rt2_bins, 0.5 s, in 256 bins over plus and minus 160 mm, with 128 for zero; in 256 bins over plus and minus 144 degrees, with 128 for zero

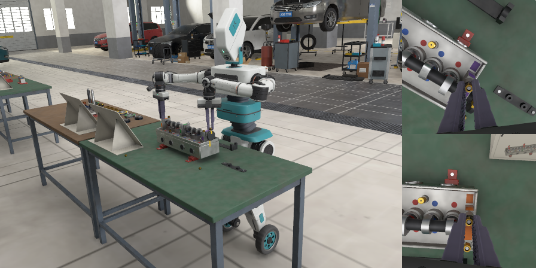R 438 -291 185, 1 0 -100, -9 -100 0, 12. L 392 119 185, -1 -1 -100, -64 76 0, 12. Base. Camera 1668 1563 763, -61 -73 -30, -76 65 -5

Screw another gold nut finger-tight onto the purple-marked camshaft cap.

0 128 128 128 128 128 72 255 128 128 128 128 128 73 255 128 128 128
